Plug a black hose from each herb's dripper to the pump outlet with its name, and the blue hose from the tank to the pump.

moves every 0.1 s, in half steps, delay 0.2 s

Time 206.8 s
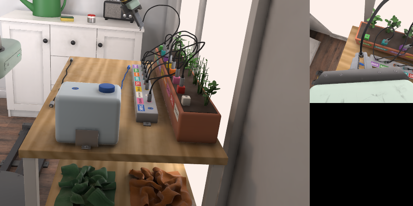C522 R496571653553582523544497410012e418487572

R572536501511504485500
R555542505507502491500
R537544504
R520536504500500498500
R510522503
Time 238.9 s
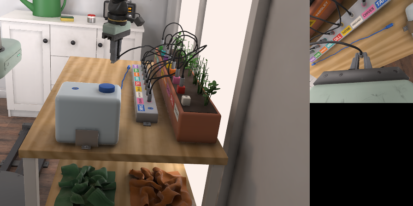C522 R474582540503600506459506409012e394498495

R540472402487496473500e460494478
R538474400489498475500e462498480
R538474400489498475500e466502479
R538474402487496473500e468506479
R543476403487496473500e474510480
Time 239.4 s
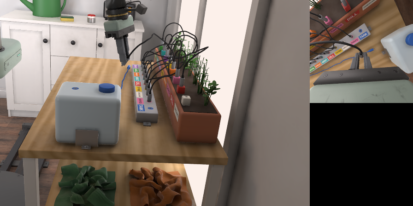C522 R485574509529596494463505407012e383497490

R552480412489496475500e490518483
R565486425489496475500e509524487
R581496450487496475500e530528497
R592504477488496477500e549530505
R597512500490496477500e558530512
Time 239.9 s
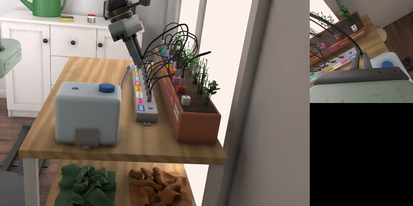C522 R499570488549586487468504405012e383503486

R594518513490498477500e558528518
R584526516492498479500e558532520
R576534513492498483500e554536519
R557542504495498490500
R538546502
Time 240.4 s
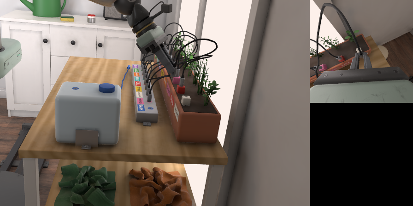C522 R523574488565573481471501404012e399512490

R520536500500500498500
R512522501
R504512502
hold
hold
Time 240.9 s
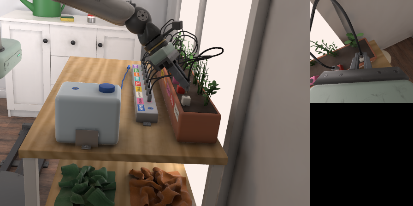C522 R531584488568571480472500404012e405518491

hold
hold
R500502498500500498500
R500504498498500498500
R500508500
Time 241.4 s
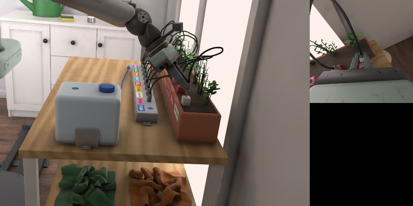C522 R531584488568570480472500404012e404518491

R500512502
R500516500
R500518498
R500524500500500502500
R500532500501500506500
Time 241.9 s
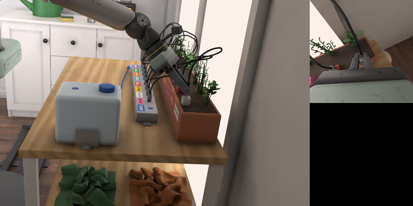C522 R531586488569569479472499404012e405519491

R500540500503500508500e510526497
R500546500503500510500
R500548500
R500548498
R500538498503500508500
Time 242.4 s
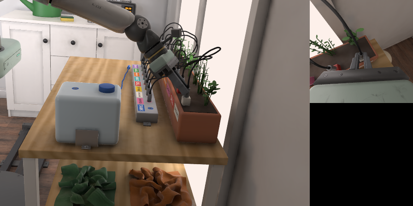C522 R531588488569570479472499404012e406520491

R500524498503500506500
R500512500502500504500
R500502500500500502500
R500498500
R500496500500500500500
